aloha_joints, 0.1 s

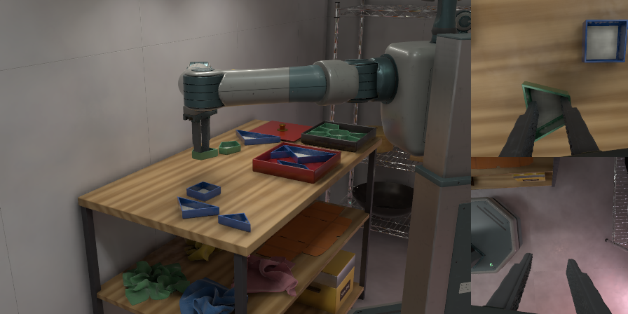R joints 125 65 -109 133 -71 89 32, 421 -318 228, 0 0 -100, 55 -84 0, 52. L joints 83 98 -86 111 -90 88 -121, 380 628 97, -1 1 -100, -72 69 1, 35. Torso joints 632. Base. Camera -1236 878 637, 92 -21 -33, -22 -97 -1
[1.448, 1.706, -1.494, 1.929, -1.576, 1.531, -2.113, 0.27, 2.178, 1.127, -1.909, 2.314, -1.241, 1.558, 0.560, 0.41, 0.632, 0.000, 0.000, 0.000]

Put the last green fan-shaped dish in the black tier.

[1.433, 1.575, -1.462, 2.026, -1.581, 1.552, -1.886, 0.34, 2.178, 1.129, -1.908, 2.315, -1.241, 1.558, 0.561, 0.41, 0.632, 0.000, 0.000, 0.000]
